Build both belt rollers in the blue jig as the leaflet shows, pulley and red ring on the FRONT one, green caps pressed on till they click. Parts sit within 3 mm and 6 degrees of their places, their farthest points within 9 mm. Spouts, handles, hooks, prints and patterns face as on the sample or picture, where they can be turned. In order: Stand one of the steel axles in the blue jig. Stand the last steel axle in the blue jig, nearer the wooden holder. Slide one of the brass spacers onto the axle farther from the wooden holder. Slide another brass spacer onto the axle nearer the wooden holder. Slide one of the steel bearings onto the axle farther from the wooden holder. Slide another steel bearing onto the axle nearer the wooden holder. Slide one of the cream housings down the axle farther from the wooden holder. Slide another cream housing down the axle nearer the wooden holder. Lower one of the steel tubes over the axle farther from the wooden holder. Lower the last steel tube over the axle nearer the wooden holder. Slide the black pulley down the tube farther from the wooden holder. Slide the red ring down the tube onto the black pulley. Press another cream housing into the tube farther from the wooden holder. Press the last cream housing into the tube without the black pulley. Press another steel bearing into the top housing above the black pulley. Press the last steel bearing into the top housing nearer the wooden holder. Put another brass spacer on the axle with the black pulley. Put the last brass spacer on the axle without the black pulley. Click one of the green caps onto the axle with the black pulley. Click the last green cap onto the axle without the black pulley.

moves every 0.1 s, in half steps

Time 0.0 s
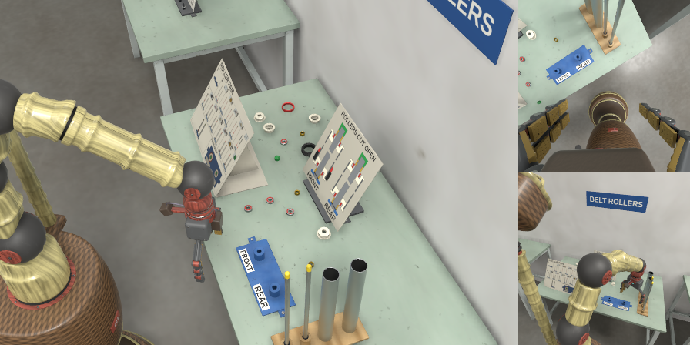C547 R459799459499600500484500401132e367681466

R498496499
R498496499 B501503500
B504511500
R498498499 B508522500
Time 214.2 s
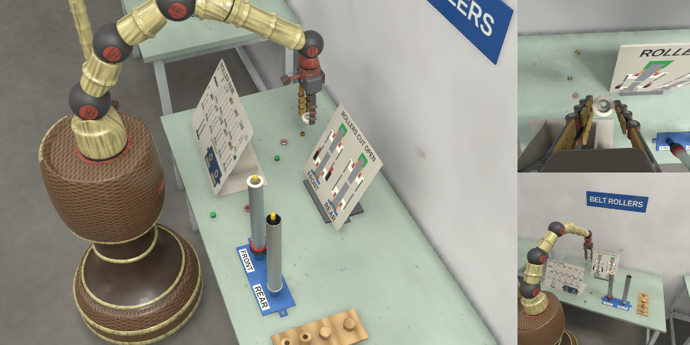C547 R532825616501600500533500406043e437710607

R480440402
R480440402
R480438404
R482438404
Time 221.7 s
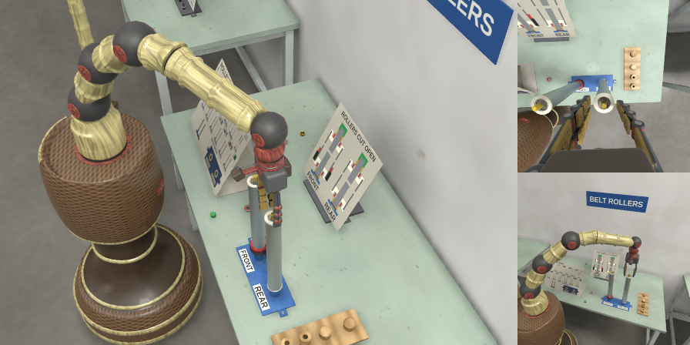C547 R500789485500600500533500406054e419705551

hold
R499496504
hold
hold
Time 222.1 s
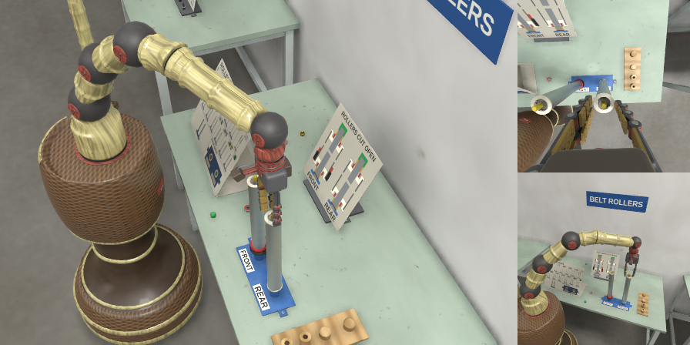C547 R500789485500600500533500406043e419705551

hold
hold
R497498503
R497504503
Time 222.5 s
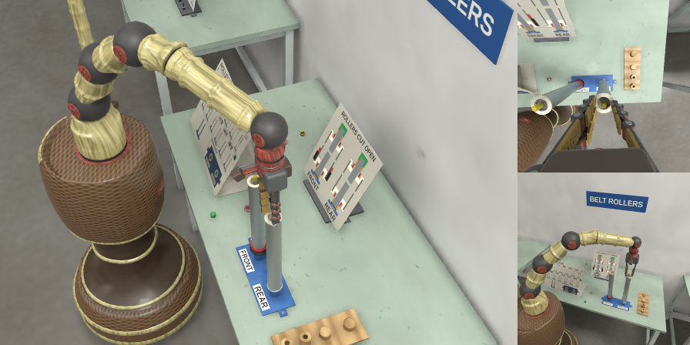C547 R500789485500600500533500406032e419705551

R497512503
R497520503
R494532505
R494544505
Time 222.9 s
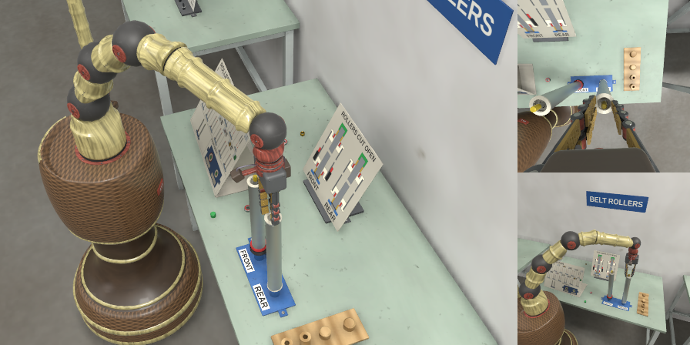C547 R500790485501600499533499406032e419705551

R496552505
R496554505501500503497
R494560505503500503508
R494562505
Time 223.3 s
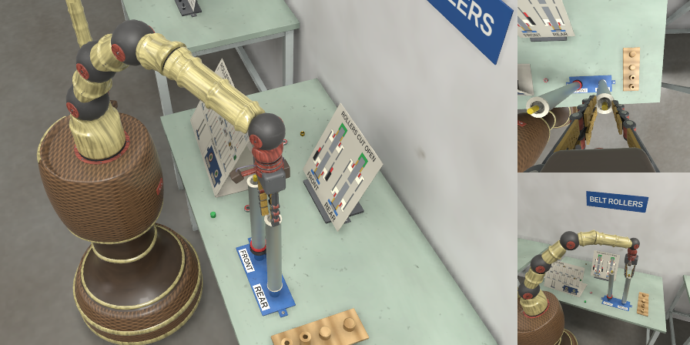C547 R500791485502600498533497406034e419706551

hold
hold
hold
hold
R495550503505500504510
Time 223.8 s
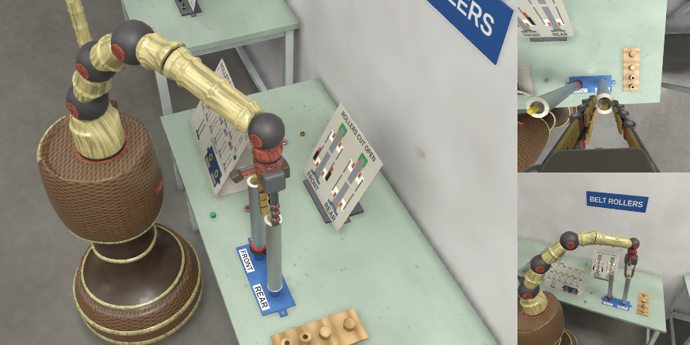C547 R500791485502600497533497406034e419706551

R495532503505500504504
R497496501
R499456502
R500424515
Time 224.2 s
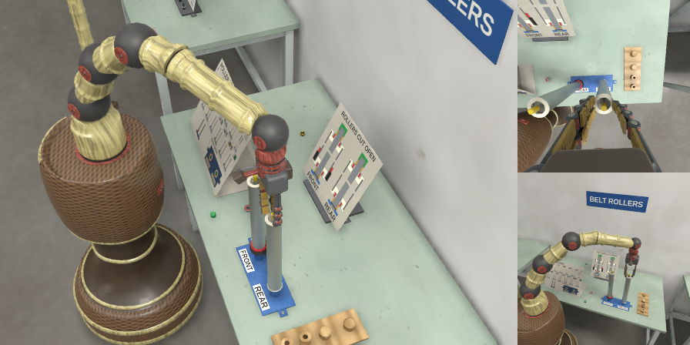C547 R501790485500600500533500406041e419706551

R499410537501500498506
R503430570
R510460595
R513496607
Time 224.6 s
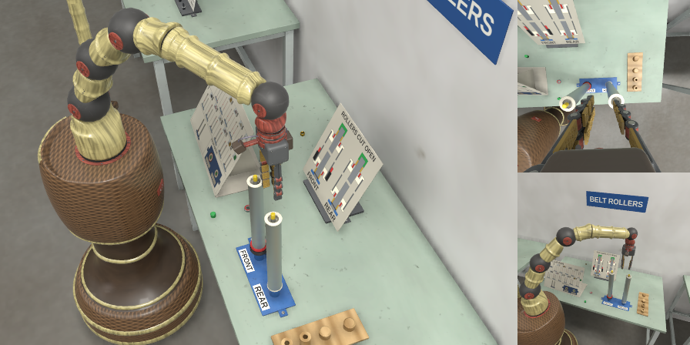C547 R502776498501600500533499406041e416699559

R512518609
R506538602
R502554595
R497568585
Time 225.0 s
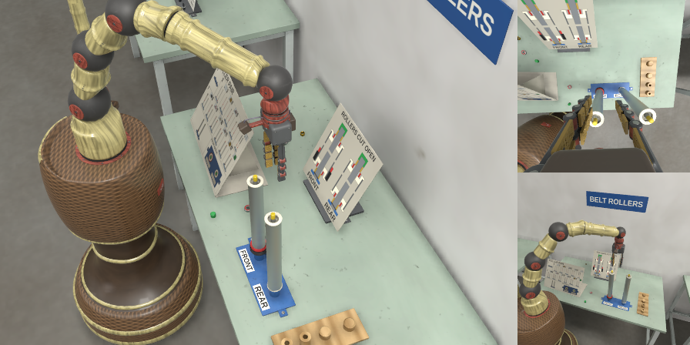C547 R504784519501600499533499406049e413694570

R493578575
R487586567
R480588563
R473588559
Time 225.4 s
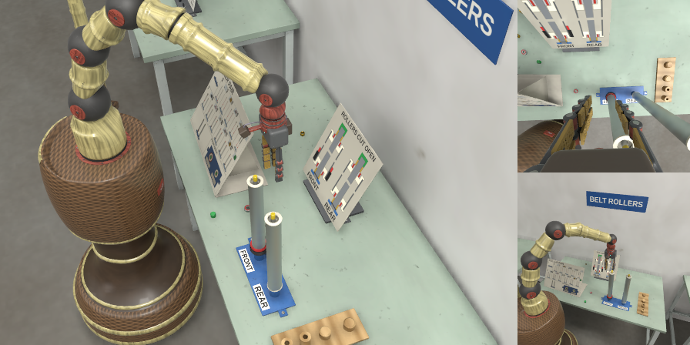C547 R502802534501600499533499406049e412694575

R470588558
R466588556
R462586555
R457584556
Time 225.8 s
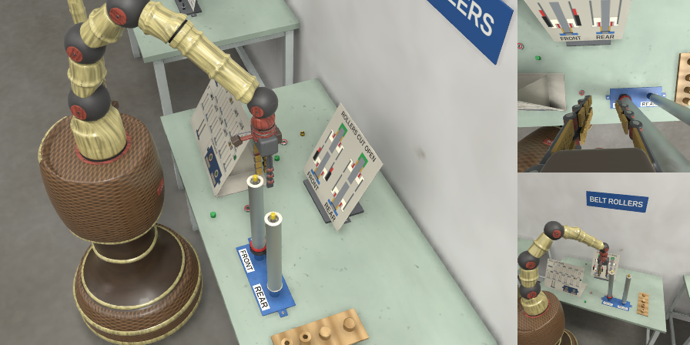C547 R495822546501600500533499406049e412695579

R456584555
R454584555
R456586553
R459588550
